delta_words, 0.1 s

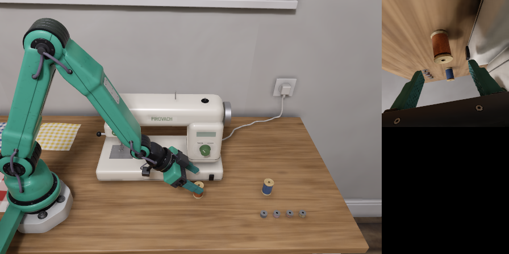R 39 699 620, 72 69 10, -13 0 99, 73. Camera 775, 2 62 78, 100 -3 0

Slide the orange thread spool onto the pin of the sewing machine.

R left 9 down 7 away 3 ccw 1 tipleft 1
